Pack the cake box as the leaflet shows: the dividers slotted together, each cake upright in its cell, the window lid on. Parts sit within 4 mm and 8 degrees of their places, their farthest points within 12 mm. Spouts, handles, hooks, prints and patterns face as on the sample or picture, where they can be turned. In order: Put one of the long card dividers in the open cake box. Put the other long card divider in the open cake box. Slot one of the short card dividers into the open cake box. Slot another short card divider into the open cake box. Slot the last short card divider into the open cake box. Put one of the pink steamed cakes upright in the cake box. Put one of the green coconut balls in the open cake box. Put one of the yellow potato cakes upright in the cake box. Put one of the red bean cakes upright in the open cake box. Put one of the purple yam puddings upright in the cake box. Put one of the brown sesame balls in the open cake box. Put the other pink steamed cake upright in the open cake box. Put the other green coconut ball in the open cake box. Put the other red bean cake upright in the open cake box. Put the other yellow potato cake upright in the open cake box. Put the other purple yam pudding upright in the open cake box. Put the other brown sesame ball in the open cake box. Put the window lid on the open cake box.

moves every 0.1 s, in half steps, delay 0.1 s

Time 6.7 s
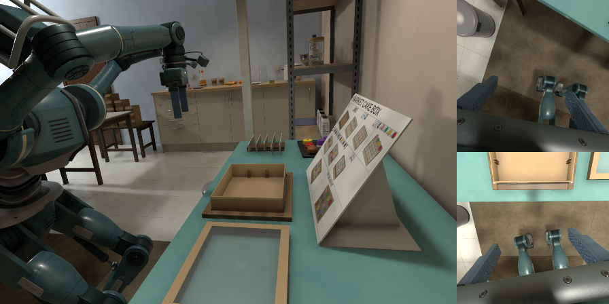C517 R464528449500600500500500400110e424484387 L443526540500600500500500400110e377478574

hold
B503501498
B512505493
B524510487
B537515481
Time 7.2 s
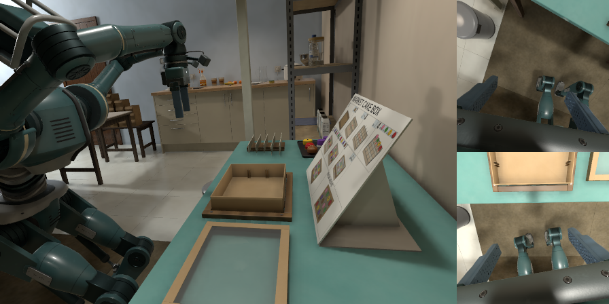C517 R466528449500600500499500400110e425484387 L447525540500600500498500400110e379478574

B547519476
B553522472
B558524469
B559524468
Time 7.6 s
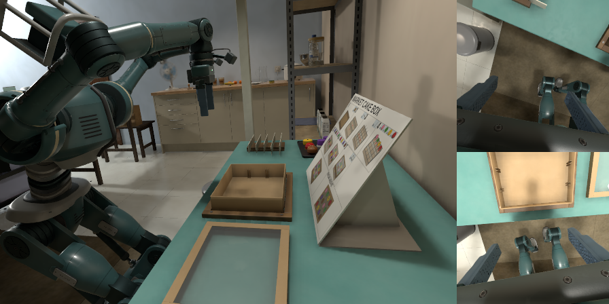C517 R486528448500600500492500400110e439484389 L474526540500600500491500400110e406478579

B559523468
B555522470
B549520474
B540517478
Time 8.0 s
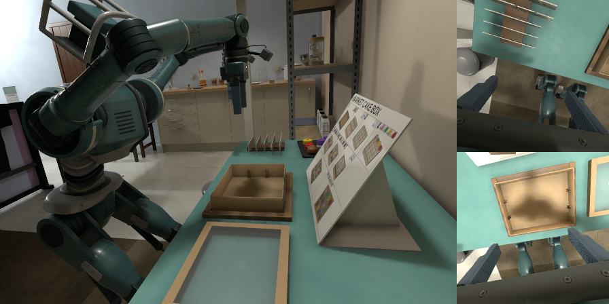C517 R510528445500600500482500402110e457484390 L506526538500600500482500402110e442478583

B530512484
B518507490
hold
hold
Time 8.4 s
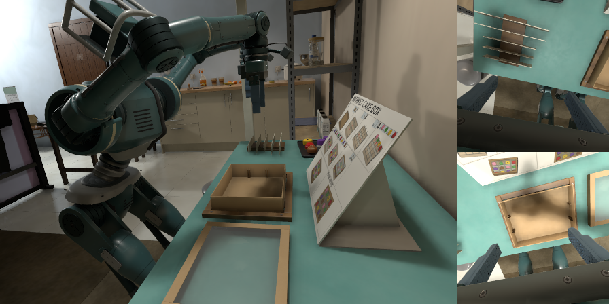C517 R521528442500600500478500402110e467484390 L520526535500600500478500402110e462478583

hold
hold
hold
hold
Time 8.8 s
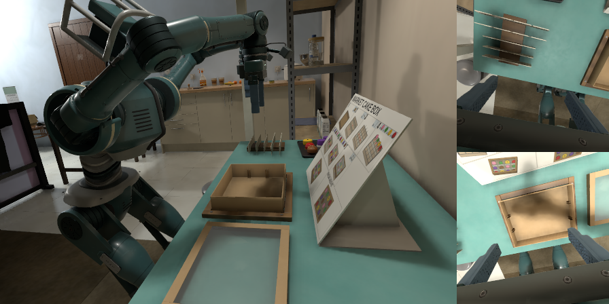C517 R520528442500600500478500402110e467484390 L519526535500600500478500402110e462478583

hold
L500500502
L500500506
L502498512500500498500
L502496522e488502508
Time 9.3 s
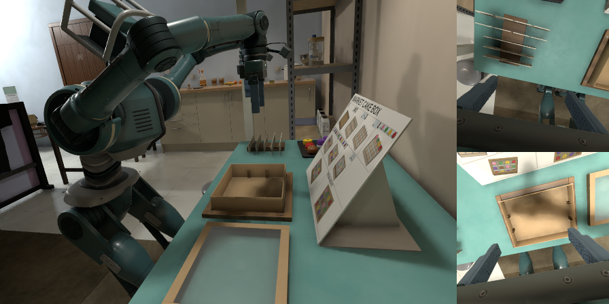C517 R520528442500600500478500402110e467484390 L520526536500600500478500402110e462478583

L502494530498498498500e482502512
L502494538498498496500e478504516
L501496546498500496500e474508520
L501496552496500496500e472512522
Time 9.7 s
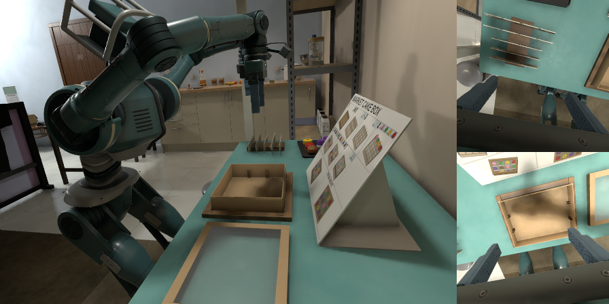C517 R520528442500600500478500402110e467484390 L520525543503600499479499402110e458479586

L499498556496500496500e470516524
L497500562496502496500e468520526
L495504564496502496500e466524528
L493508566494502496500e466530530
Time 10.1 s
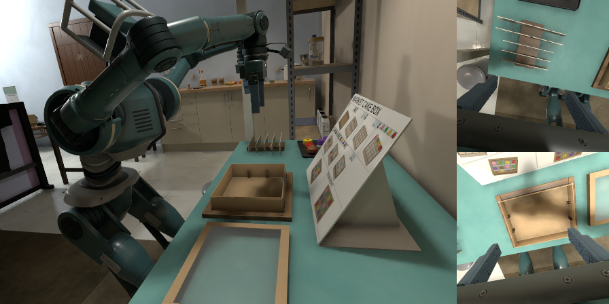C517 R520528442500600500478500402110e467484390 L520524555505600495478496403110e452482591

L493516566492504496500e466534530
L491522562492508496500e470540528
L491528558492510496500e474544526
L491534552490512498500e478548524
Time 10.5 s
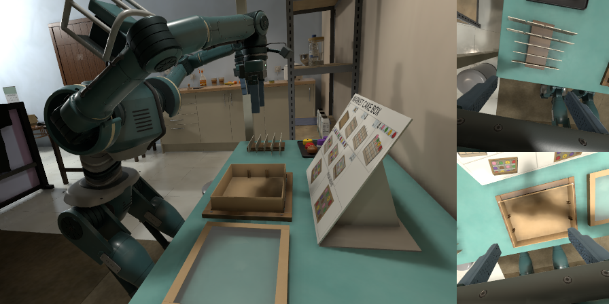C517 R520528442500600500478500402110e467484390 L518528569508599489473491404110e445490597

L493540546488516498500e484552522
L496546536488518498500e488556520
L500550524490522498500e496556516
L504554514490526498500e504558512
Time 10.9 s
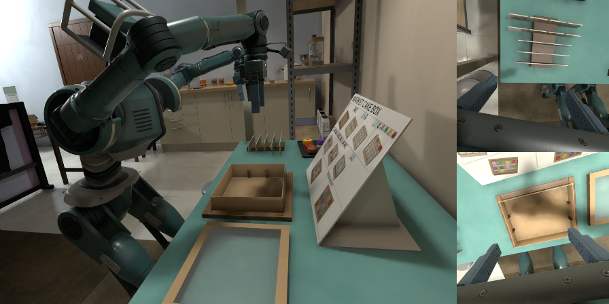C517 R520528442500600500478500402110e467484390 L517537578508597479462483409110e441501602

L508554504490528498500e512556508
L512552494492532496500e520552504
L518550484494534496500e526552502
L522548474494538496500e534548496
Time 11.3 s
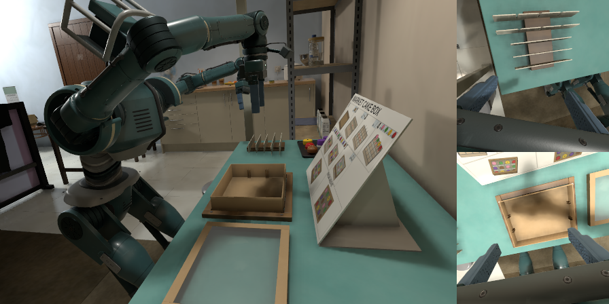C517 R520528442500600500478500402110e467484390 L519548578505595470442479421110e443513604

L524540468496540494500e538538492
L526536462498540494500e542532490
Re500494498 L530528458500542492500e546524487
Re498498498 L530522458502542492500e548514483
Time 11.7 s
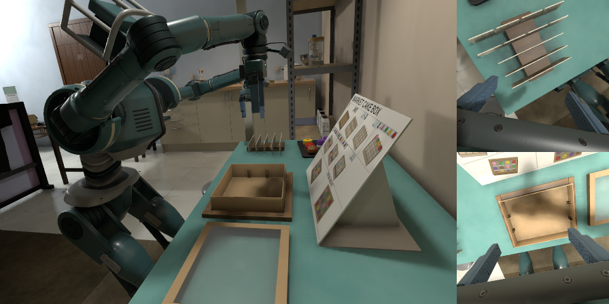C517 R520528442500600500478500402110e467484390 L525557571500594467421479442110e452522602

Re498502500 L530512458506542492500e548506481
L530506460508540492500e548500481
L530500462510540490500e546494481
L528496468510538492500e542488480
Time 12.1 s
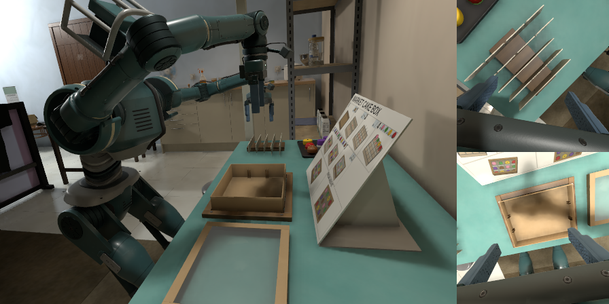C517 R520528442500600500478500402110e467484390 L531559562496596472406487469110e462524598

Re498500500 L526492472512536492500e538482478
Re498502500 L524488476514534492500e534476480
L522484480514532492500e528476480
L522480484512528492500e528476480
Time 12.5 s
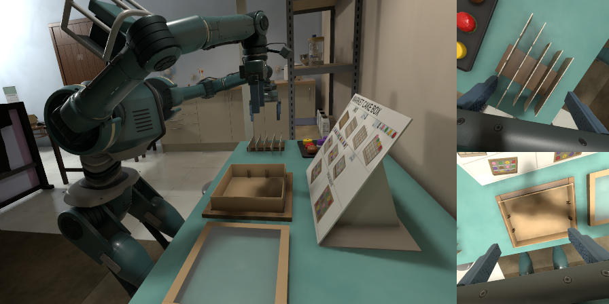C517 R520528442500600500478500402110e467484390 L537557556495598482400494494110e470520594

L520482488512524494500e522474482
L516482490514522494500e518474484
L514482494512520494500e514474486
L512484496510516496500e508480490
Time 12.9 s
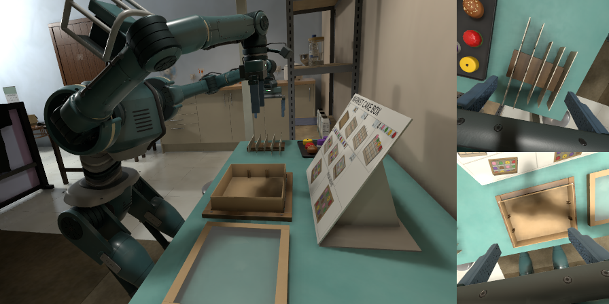C517 R520528442500600500478500402110e467484390 L541553554498600493401498512110e475515590

L510484498510512496500e510486490
L508488498508510496500e508486492
L506492500506506498500e504488494
hold
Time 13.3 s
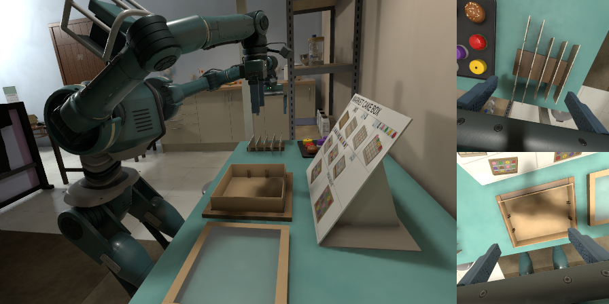C517 R520528442500600500478500402110e467484390 L543550554500600499402500520110e477511588

L500498500
L500498500
hold
hold
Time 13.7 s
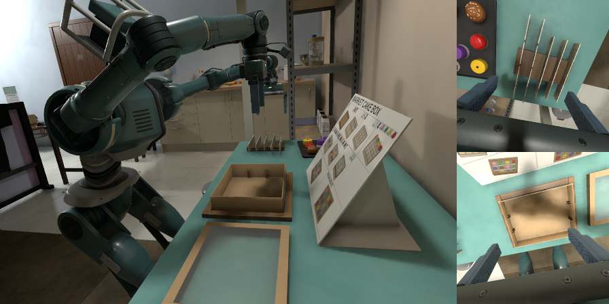C517 R520528442500600500478500402110e467484390 L543550554500600500402500521110e478510587

R490508482 L502518498500502500460
R478514460 L504542498500504500460
R467524434 L502570500500502500460
R459532416 L500586500500500500460
